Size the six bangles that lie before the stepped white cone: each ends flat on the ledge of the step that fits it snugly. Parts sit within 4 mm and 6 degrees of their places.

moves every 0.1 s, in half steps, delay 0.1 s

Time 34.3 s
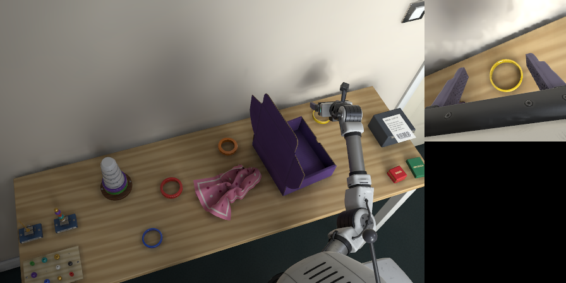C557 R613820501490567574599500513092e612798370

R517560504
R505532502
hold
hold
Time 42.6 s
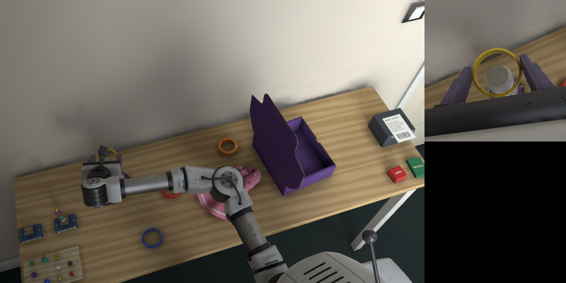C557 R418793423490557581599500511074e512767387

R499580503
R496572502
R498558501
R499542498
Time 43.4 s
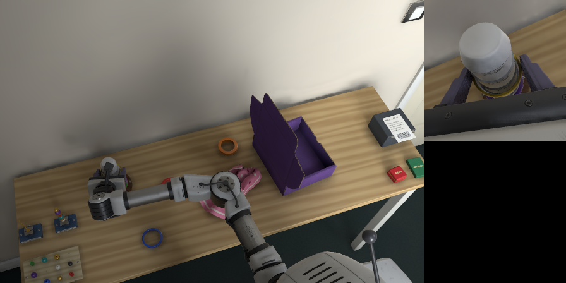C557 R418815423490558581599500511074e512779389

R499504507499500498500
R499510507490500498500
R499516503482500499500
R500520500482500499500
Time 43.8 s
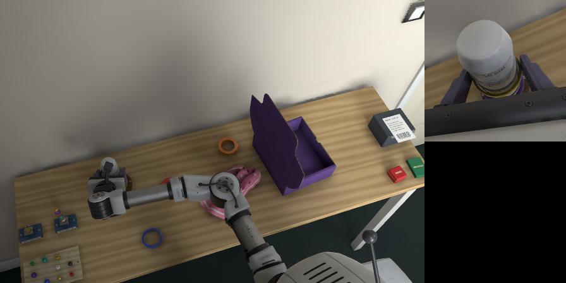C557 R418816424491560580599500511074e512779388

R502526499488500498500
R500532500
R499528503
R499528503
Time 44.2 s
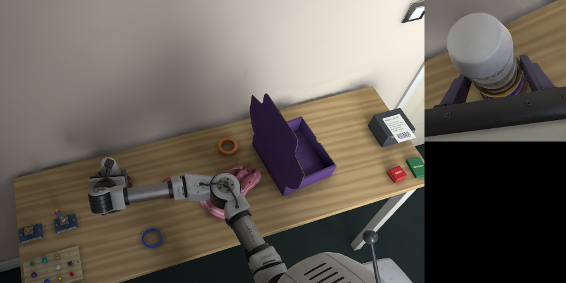C557 R418819423492566575599500511074e512781389

R500524504497500499500
R500510504
hold
hold
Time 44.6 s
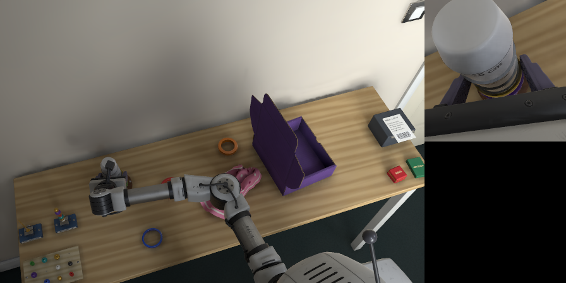C557 R418822423492567574599500511074e512782389

R500502500
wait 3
R500502500500500500518
hold
hold
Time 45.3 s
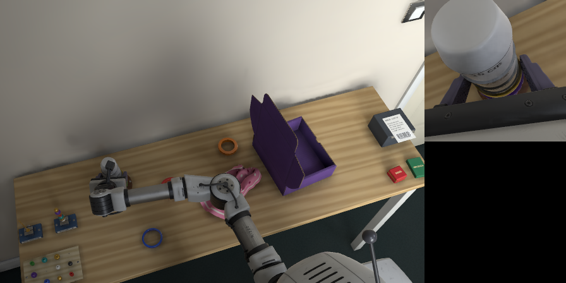C557 R418823423492567574599500511074e512782389

R500500500
hold
hold
hold
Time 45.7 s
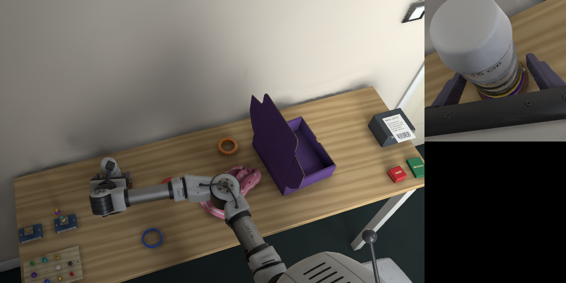C557 R418823423492567574599500511092e512782389

hold
R503496477500500500506
R510492450
R526486427500504500500e510476502
R545484421498508501500e516444502
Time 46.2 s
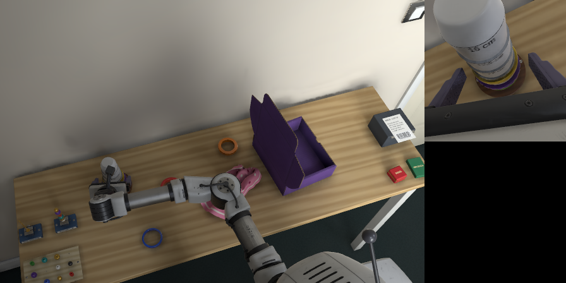C557 R420822416492567574599500511098e512782389

R574488439496516500500e532422504
R597494468496522500500e547414504
R611498502493528499500e560430508
R613500523491532499500e568462513
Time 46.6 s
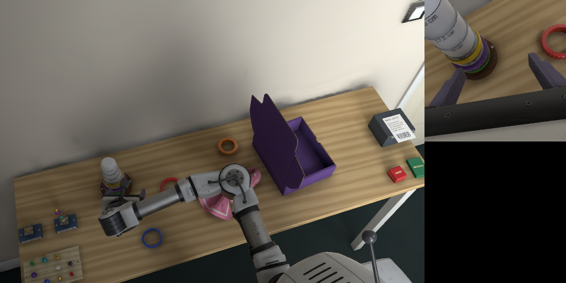C557 R436820406500568573600500499098e519768390

R609504533489536500500e563474511
R601512536490536502500e559472506
R593524537494532500500e555486508
R583540537494526500500e552508511
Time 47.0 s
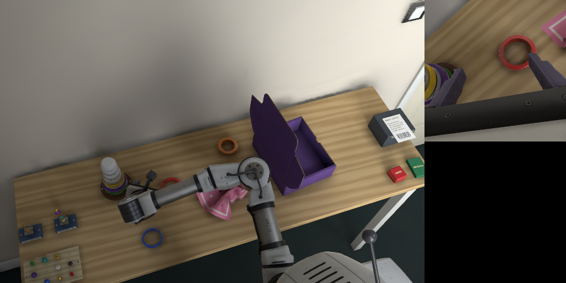C557 R458821413517573566597501475098e532761392

R555548529e537522511
R530546520498506501500
R510528509
hold
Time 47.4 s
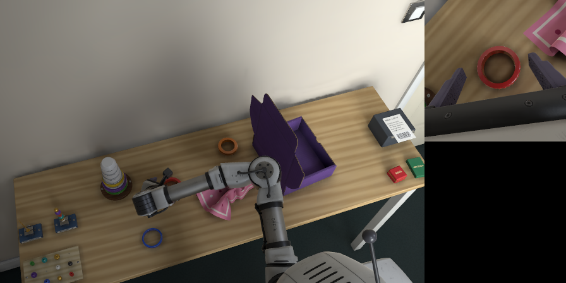C557 R468830418522575563594500466098e540764394

hold
hold
R485484485500500500460
R468468470500498500460
R451462464500490500460
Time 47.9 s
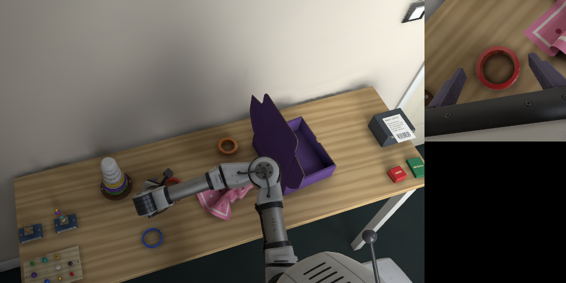C557 R467830417522575563594500466098e540764394

R441466468498482501460
R444474475496476500460
R451480481494472500460
R455484486494470500460
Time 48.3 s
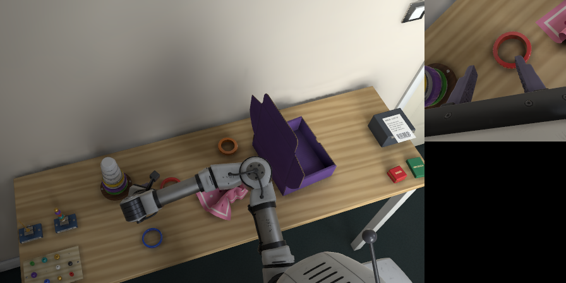C557 R456823410515575564597500477058e533761392

R455484486494470500460
R453484485494470500466
R453484485494468500500
R453486487494468500500
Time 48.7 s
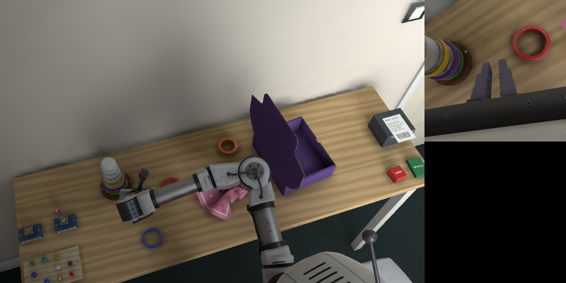C557 R447819407502578562600499498005e532760391

R451486486494470500500
R449488486494470500500
R448488489496470500500
R442496500495472498500
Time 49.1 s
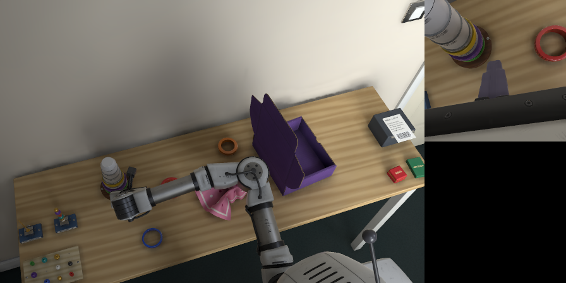C557 R436817404488581557598500520000e530760391

R438506513495476498500
R451518527497484499500
R469522535
R487514525
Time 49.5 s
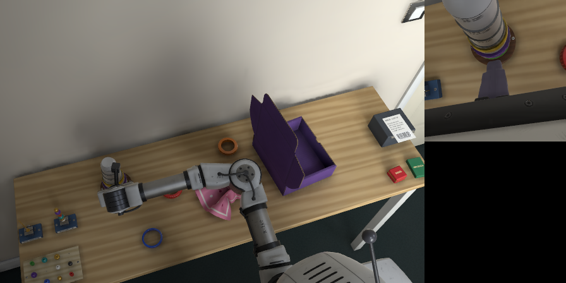C557 R425817407480583552593499536000e525763390

R496506510
hold
hold
R501502502
R499506503
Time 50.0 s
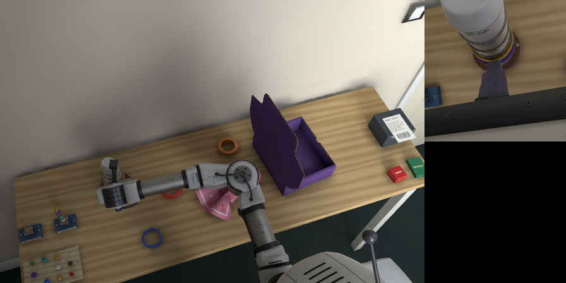C557 R423819410480583552593500537000e524764391

R498510505
R497510503
R497510503
R498510501
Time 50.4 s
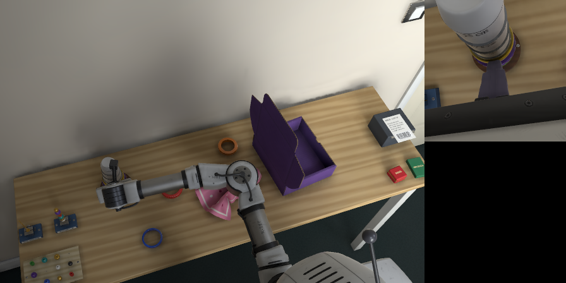C557 R423821411480583552593500537000e523765391

R500512500
R500512500
R500510500
R500506500
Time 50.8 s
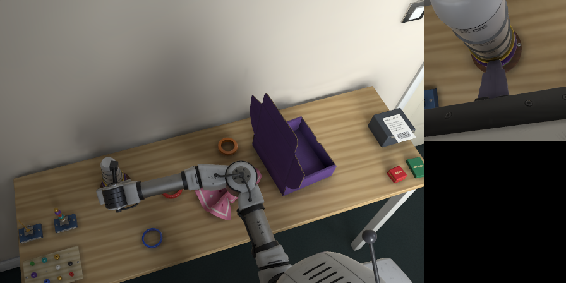C557 R422823411480583552593500537000e523766391

hold
hold
R503496497
R504492490
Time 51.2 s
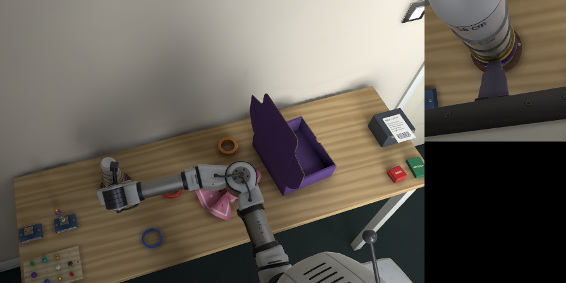C557 R423823411479582553593500537000e523766391

R507496484
R508510482
R505526487
R501538493
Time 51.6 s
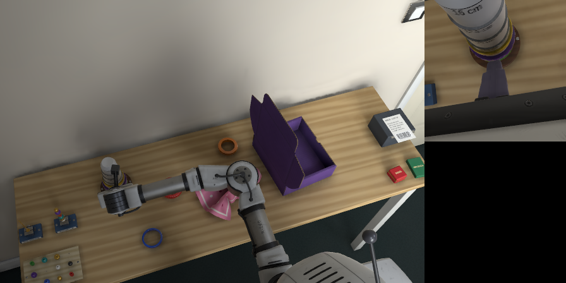C557 R424824407480583552593500537000e524766391

R500538500
R498530505
R497520508
R498514505
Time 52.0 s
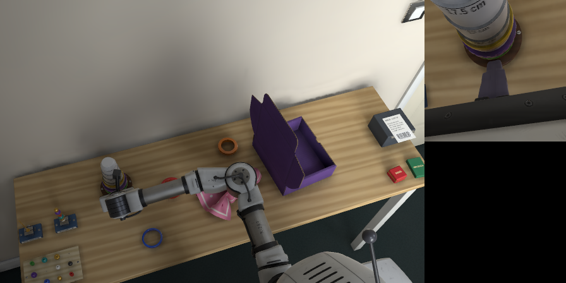C557 R424831408480583552593500537000e523769392

R500508504
hold
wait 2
R498502501
R497506503
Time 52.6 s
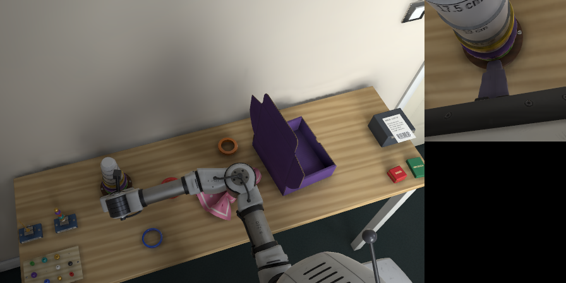C557 R424832408480583552593500537000e523770392

R496508506
R496508506
R498510505
R499510503
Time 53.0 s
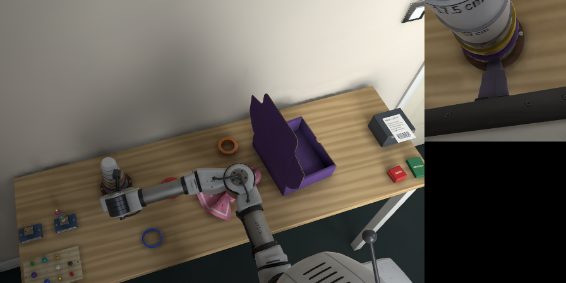C557 R423834409480583552593500537000e522771392

R500510500
R500510500
R500510500
hold
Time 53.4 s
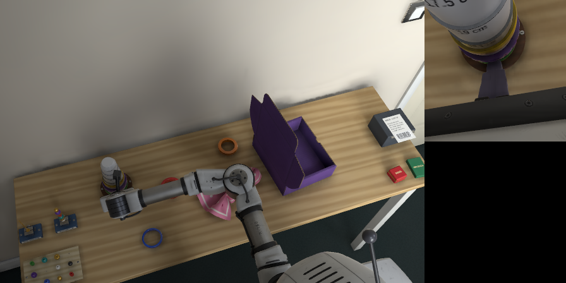C557 R423836410480583552593500537000e522772392

hold
R512492478500500500540
R528480458500502500540
R550464453501510502540
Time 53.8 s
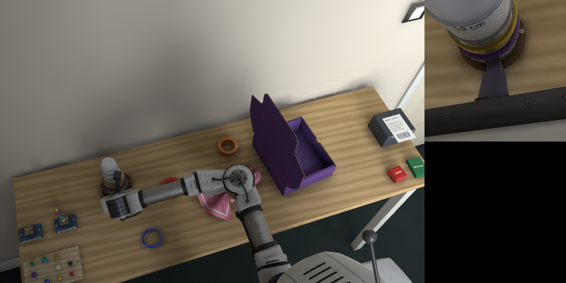C557 R424836408480583552593500537000e523772392

R566454466503520501540
R573454487505528502540
R570460506507534501540
R567466520506538500540
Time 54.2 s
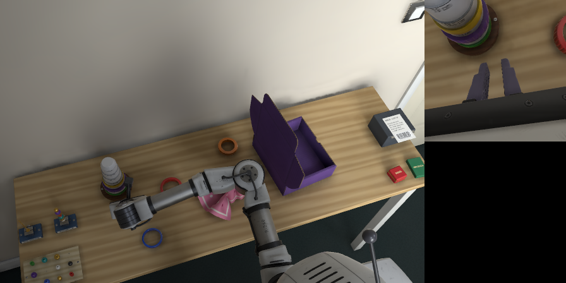C557 R436828401485581556597500526027e530766393

R563472528506538500540
R563478532506538500540
R563486532506538500527
R563492532508538499500
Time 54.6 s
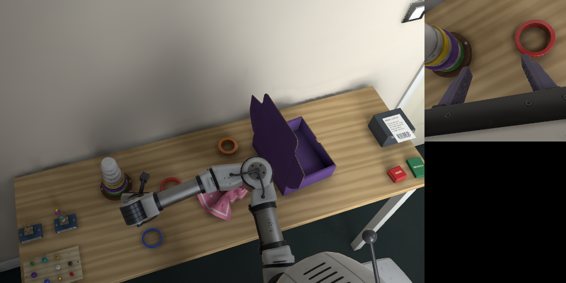C557 R449822406500579562600500499085e534762393

R561500533508536499500
R561518538506534498500
R559536538506528498500
R541546531504518498500
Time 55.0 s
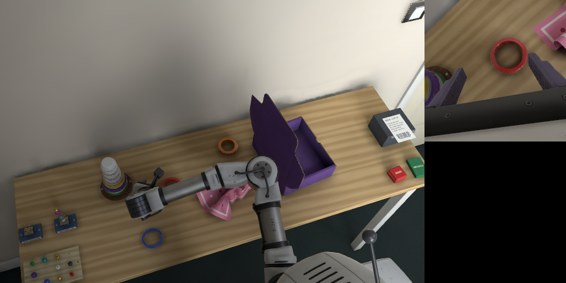C557 R462822413517575563597500474098e538762393

R523544519
R508530510
hold
hold
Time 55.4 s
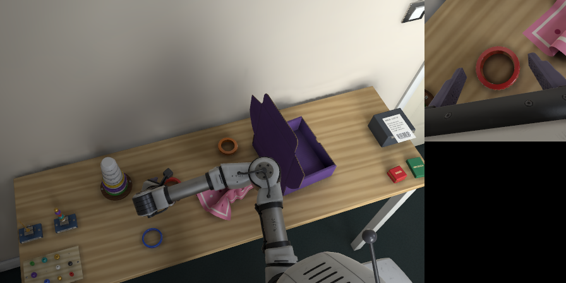C557 R468831418523574563594500466098e541766394

hold
hold
R502514506
R505530513
R507534512
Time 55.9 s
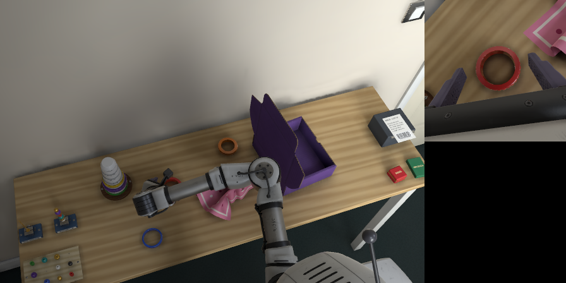C557 R468832418523574563594500466098e541766394

R505528507
R501518502
R501512502
hold
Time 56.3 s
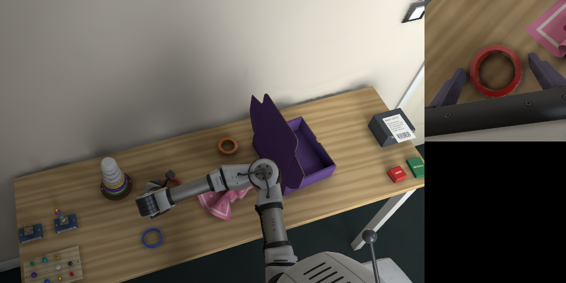C557 R469837420523574563594500466098e541769395

R500502500
R500500500500500500469
hold
hold
hold
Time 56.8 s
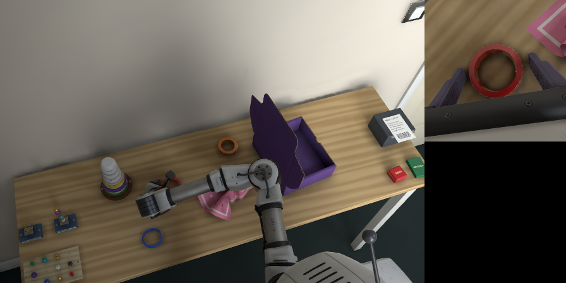C557 R469838420523574563594500466098e541770395

hold
hold
hold
hold
R496474502
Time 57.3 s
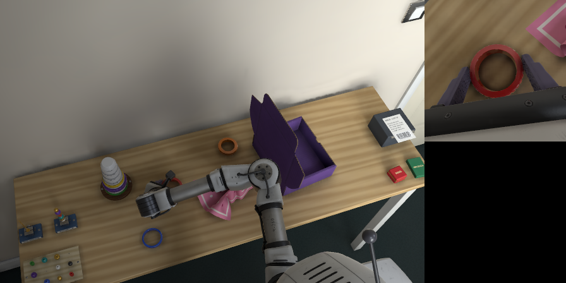C557 R469838420523574563594500466080e541770395

R492444501
R484416502502496499500
R474402504502490499500
R460398508504482498500
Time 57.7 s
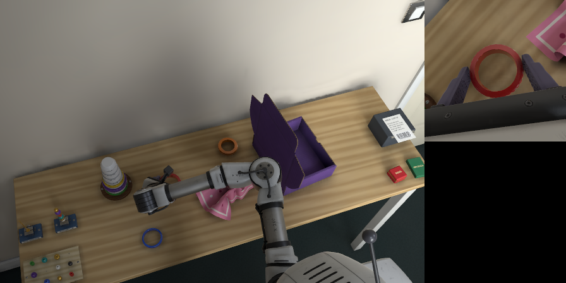C557 R467828420522574563595500467080e541765394

R450398510506476500500
R441402509508474499500
R437406509508474499500
R430410507508474499500
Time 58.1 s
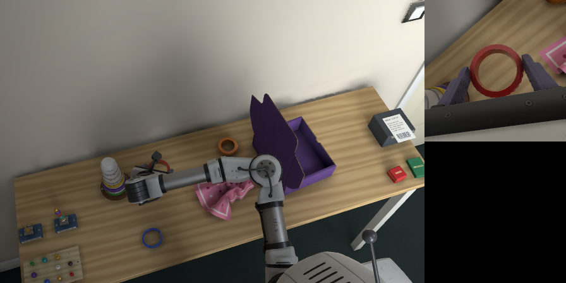C557 R458808422513572569598500482080e539755391

R426414505506474500500e469482487
R415428498506474500500e458502492
R406450493507476501500e442508490
R397482493507480501500
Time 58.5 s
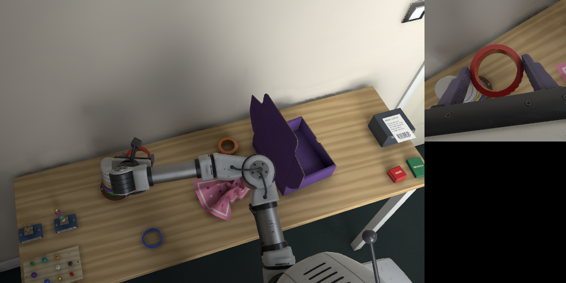C557 R442790424500568573600500501080e531751388

R400508494504486500500
R419522497
R442524500
R470514501
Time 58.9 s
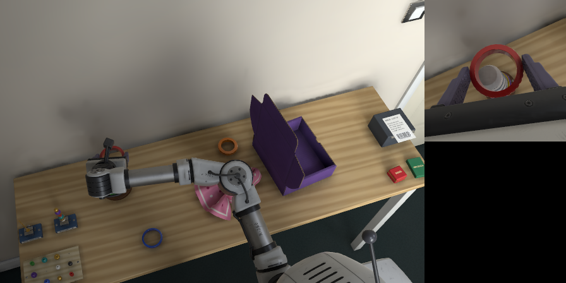C557 R422789422492566575599499511080e516754384

hold
hold
hold
R500518500
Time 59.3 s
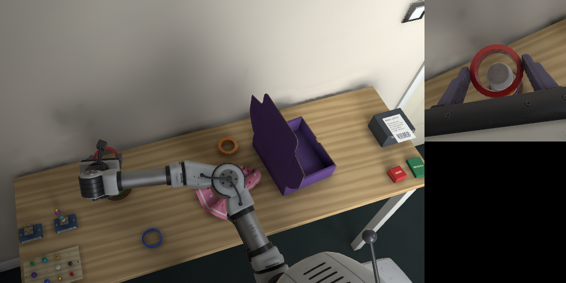C557 R418791423492566575599500511080e513755383

R500536500
R500552500
R501556502
R501554502
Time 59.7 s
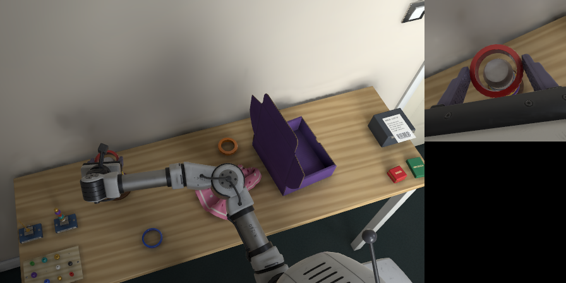C557 R418797423492566575599500511080e513758384

R500542500
R499532498
R500526496
R499518498
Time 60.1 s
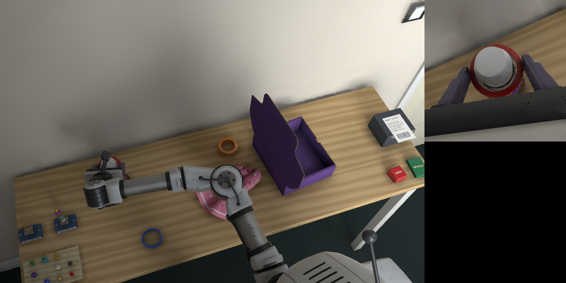C557 R419807423492566575599500511080e512762386

R500512500
R499508503
R500506506498500501500
R500508506491500499500
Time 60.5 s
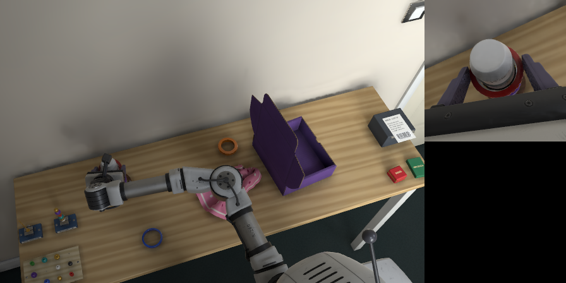C557 R418810423492566575599500511080e512764386

R500512504482500499500
R501516502
R500518500496500500500
R501522497
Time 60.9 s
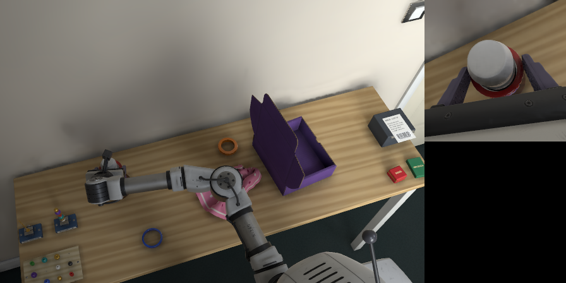C557 R418812423492572569599500511080e512765386

R499522498
R500518500
R500512500
hold
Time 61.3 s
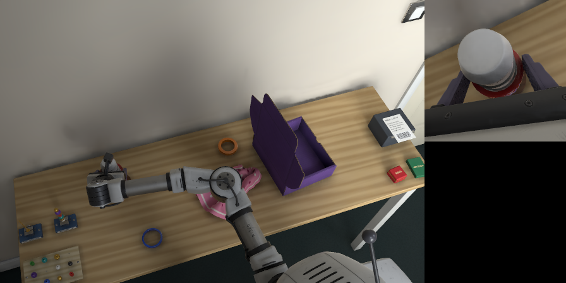C557 R418816423492572569599500511080e512767387

hold
hold
R500502500500500500518
hold
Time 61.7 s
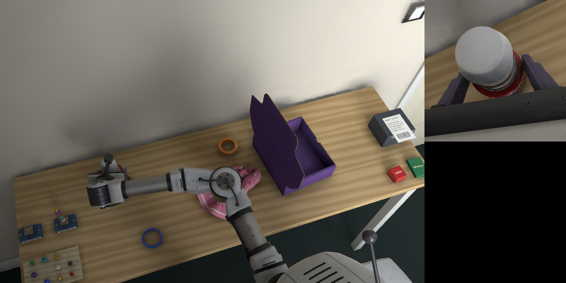C557 R418817423492572569599500511080e512768387

hold
hold
hold
R500498500
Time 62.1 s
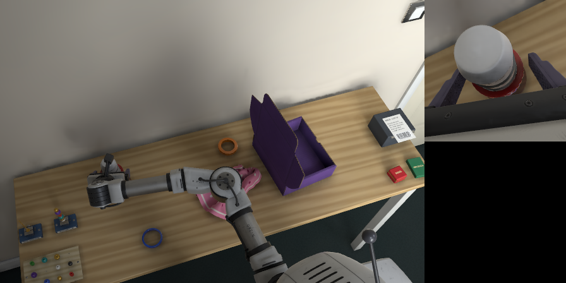C557 R419817423492572569599500511098e512768387

hold
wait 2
R503494477
R509490449
R518486423500498500500
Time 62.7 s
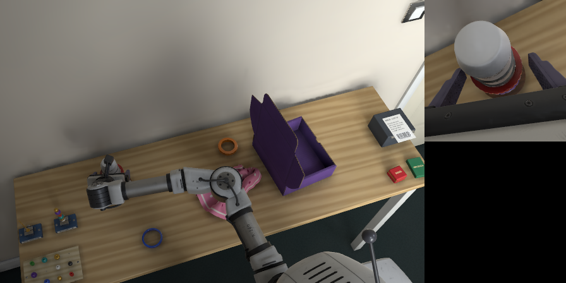C557 R419816420492572569599500511098e512767387

R527486413497494499488
R540488408497490499500
R550492410497488499500
R561498416497486499500
